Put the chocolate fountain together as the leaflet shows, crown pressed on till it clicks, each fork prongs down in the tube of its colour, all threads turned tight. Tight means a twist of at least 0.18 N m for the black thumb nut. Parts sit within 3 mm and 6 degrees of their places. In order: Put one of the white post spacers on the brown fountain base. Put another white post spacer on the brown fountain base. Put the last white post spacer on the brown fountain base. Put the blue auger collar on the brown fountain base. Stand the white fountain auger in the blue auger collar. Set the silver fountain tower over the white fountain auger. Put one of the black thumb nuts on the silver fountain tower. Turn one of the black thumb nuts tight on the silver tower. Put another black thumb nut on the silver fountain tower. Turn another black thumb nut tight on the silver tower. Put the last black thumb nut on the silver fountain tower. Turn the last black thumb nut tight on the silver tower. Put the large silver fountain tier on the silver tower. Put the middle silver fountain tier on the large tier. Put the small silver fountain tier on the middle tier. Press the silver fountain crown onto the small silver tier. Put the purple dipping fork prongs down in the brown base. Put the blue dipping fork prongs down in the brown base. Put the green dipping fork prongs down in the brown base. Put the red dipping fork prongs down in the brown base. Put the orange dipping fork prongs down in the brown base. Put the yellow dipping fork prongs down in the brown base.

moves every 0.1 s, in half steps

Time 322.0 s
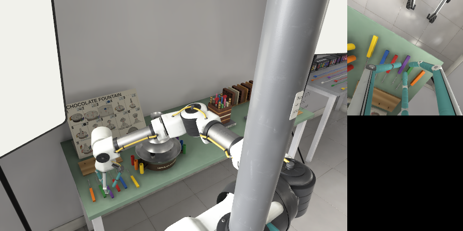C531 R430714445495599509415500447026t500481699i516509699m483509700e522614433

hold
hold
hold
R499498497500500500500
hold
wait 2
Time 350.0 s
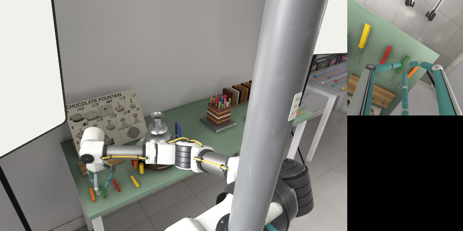C531 R421714444494600508415500447029t500480699i518510700m482510700e516644420

hold
hold
hold
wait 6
R499498497
R500500500
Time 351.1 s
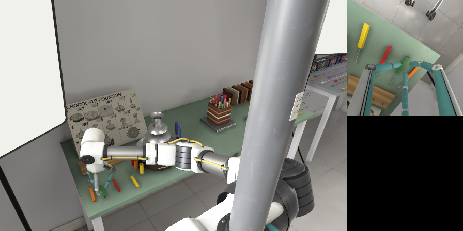C531 R421714444494599508415499447029t500480699i518510700m482510700e516645420

hold
hold
hold
R506488497502504501500t500498500i502501500m498501500
R520476497503508504500t500496500i503502500m497502500
R549462497503522511500
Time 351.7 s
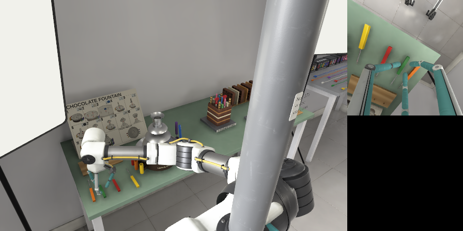C531 R422713445493599509414499448033t500477699i519511700m480511700e517645421

R581454501503536520500
R619450507504556530500
R644450516503568540500
R659454525499578547500
R663456531495582552500
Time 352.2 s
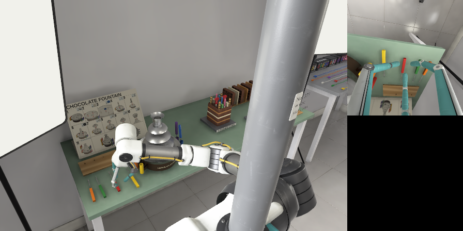C531 R445703448476595518404478486036t500476699i521512700m479512700e552656428

R662460540490582556500e721540470
R658462549486582560500
R655466559481580565500
R651470566475578566500
R646472575472576569500
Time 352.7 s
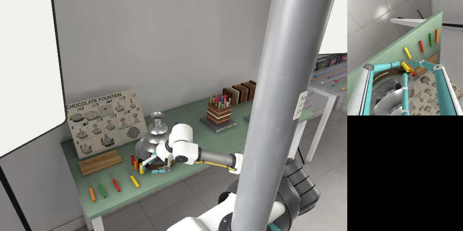C531 R478695460449581531433441544036t500476699i521512700m479512700e599662416

R638474581468570571500
R630476591463566573500
R625478602458562577500
R619480612454558580500
R613482623451554583500e555490441
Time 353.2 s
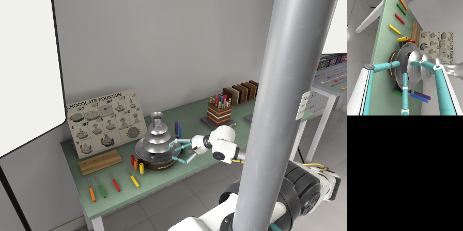C531 R505689481428557540499442581036t500476699i521512700m479512700e629657397

R603484633449548582500e524496472
R589486642447542581500e484526491
R565490635454532573500e450548512
R536492618459524562500
R508494586472514544500
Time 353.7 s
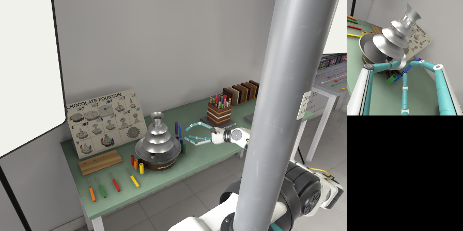C531 R522686511417528547546488588036t500476699i521512700m479512700e626662395

R491496554483508527500
R487498527
hold
hold
hold
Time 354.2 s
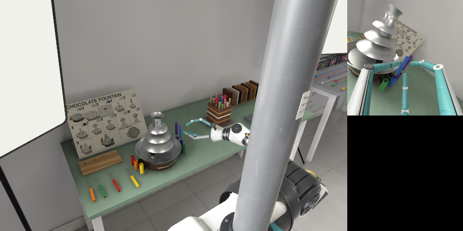C531 R521686519415522548549500587036t500476699i521512700m479512700e619666398

hold
hold
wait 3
R490500501
R478502506500502500500
R466506513500504500500
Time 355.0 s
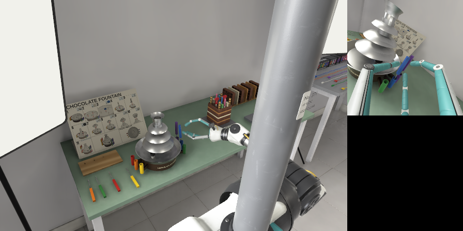C531 R519686520415522549550500587036t500476699i521512700m479512700e618666399

R461506518
R462508516500504500500
R470504513
R480500507
hold
